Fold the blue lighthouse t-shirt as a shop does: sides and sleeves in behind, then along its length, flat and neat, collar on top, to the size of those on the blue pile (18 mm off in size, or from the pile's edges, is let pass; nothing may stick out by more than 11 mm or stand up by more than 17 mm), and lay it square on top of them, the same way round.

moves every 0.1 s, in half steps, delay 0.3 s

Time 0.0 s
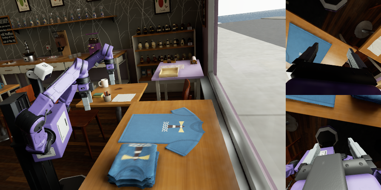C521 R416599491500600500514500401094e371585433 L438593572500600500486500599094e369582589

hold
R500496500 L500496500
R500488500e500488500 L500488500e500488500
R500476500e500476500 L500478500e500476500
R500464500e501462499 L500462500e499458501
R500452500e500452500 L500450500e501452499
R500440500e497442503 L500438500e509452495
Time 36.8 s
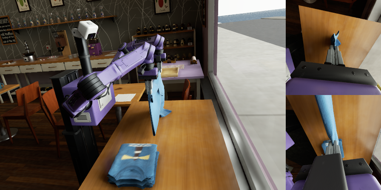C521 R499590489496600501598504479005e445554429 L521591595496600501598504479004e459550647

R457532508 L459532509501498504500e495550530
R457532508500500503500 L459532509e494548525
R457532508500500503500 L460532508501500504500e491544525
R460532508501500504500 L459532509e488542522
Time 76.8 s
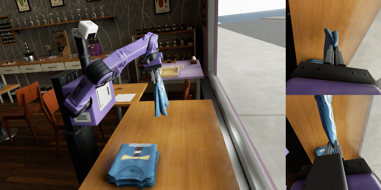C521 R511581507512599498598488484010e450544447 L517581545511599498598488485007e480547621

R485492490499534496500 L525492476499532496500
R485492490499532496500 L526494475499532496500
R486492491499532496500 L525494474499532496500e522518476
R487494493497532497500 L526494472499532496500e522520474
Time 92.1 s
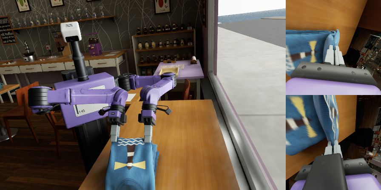C521 R455622433486574434485433428009e387562438 L493622425486574434485433427007e532589539

R506518530496500501500 L506516530496500501500
R505516531496500501500 L506516530494500500500
R505516531496500501500 L504518530
R505516531 L506518530494500500500
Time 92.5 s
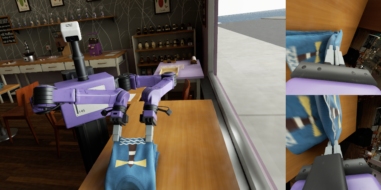C521 R456625438486572432486431429009e391562440 L494625430486572432486431429007e533591545

R505518528494500500500 L506518530
R506518530e524506519 L506518530496500501500
R506518530496500501500e524508519 L506518530496500501500
R506518530496500501500e525508520 L505518528496500501500
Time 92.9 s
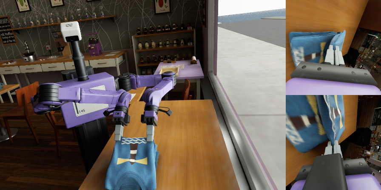C521 R457628444486570430486429431009e396562445 L495628436486570430486429431007e533592553

R505518528496500501500e525504523 L505516528496500501500
R505518528494500500500e525504523 L505516528496500501500
R505518528 L506518530496500501500
R506518530496500501500 L505518531496500501500
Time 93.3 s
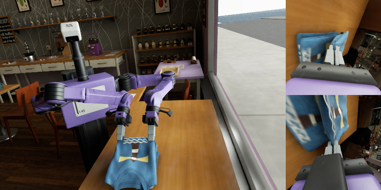C521 R459631449485568428486427433009e401563448 L496631441485568428486427433007e533593560

R505518528496500501500 L505518528496500501500
R505516528496500501500e522514520 L505518528496500501500
R504514524e518518513 L505514523
R504512518497500500500 L504512518497502500500
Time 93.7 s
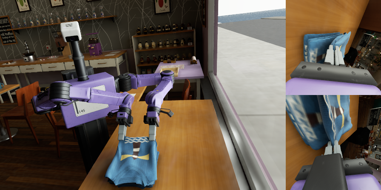C521 R460635453485566427487425435009e405564452 L497634446485566427487425435007e532593566

R503508514 L504508513
R501506510497500500500 L501506510497500500500
L501504507
hold
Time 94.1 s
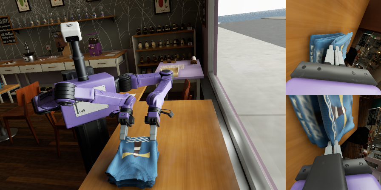C521 R460637457484565426487424436009e407566454 L498637449485565426487424436007e531593570

hold
R500500500
hold
hold
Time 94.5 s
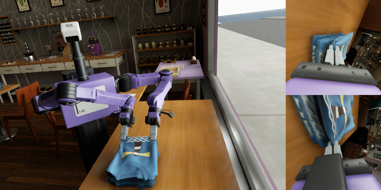C521 R461638458484564425487423437009e408566455 L498638451485564425487423437007e530593572

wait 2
Re499504496
Re499522484
Re498540474
Re496550470
R500500500e496546476
